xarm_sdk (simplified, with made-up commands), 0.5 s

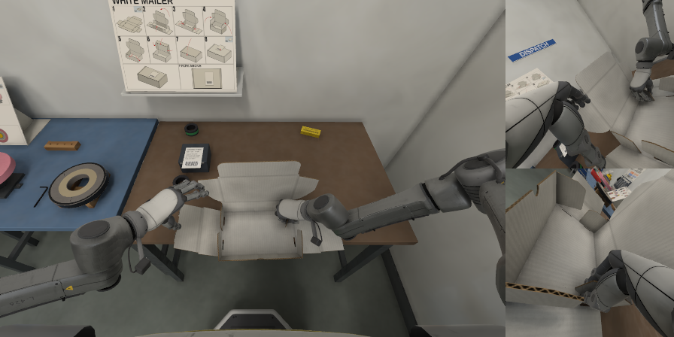R 487 -122 19, 21 -8 -97, 38 92 0, 0, tips 17 39 134, 24 51 134, 6 53 133, -11 55 130. L 420 175 221, 38 -27 -88, -70 54 -47, 104, tips 9 9 133, 25 -111 135, 6 -111 135, -12 -111 131. Base. Head 0 52. Camera 125 3 779, 62 0 -78, 0 -100 0
right.set_servo_cartesian([487.4, -122.0, 19.5, 179.9, 12.9, 157.4])
right.set_gripper_position(0)
right.move_thumb(16.6, 38.5, 134.2)
right.move_index(24.3, 50.6, 134.1)
right.move_middle(6.2, 52.8, 133.4)
right.move_ring(-11.1, 54.7, 129.8)
left.set_servo_cartesian([420.3, 174.9, 221.2, -152.2, 0.7, -127.3])
left.set_gripper_position(850)
left.move_thumb(9.0, 8.7, 133.2)
left.move_index(24.7, -111.3, 134.9)
left.move_middle(6.4, -111.3, 135.3)
left.move_ring(-11.7, -111.5, 131.4)
base.move(0.0, 0.0, 0.0)
head.move(0.0, 51.5)

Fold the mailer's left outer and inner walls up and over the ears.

right.set_servo_cartesian([484.2, -125.5, 0.9, 180.2, 12.6, 157.6])
right.move_thumb(20.1, 70.6, 120.6)
right.move_index(20.3, 36.4, 127.4)
right.move_middle(5.9, 48.6, 131.4)
right.move_ring(-11.0, 54.0, 129.5)
left.set_servo_cartesian([387.8, 173.3, 144.3, -134.9, 1.3, -101.4])
left.move_thumb(8.8, 10.2, 132.9)
left.move_index(24.7, -112.3, 134.9)
left.move_middle(6.3, -112.4, 135.1)
left.move_ring(-11.6, -112.1, 131.4)
head.move(-0.1, 51.5)
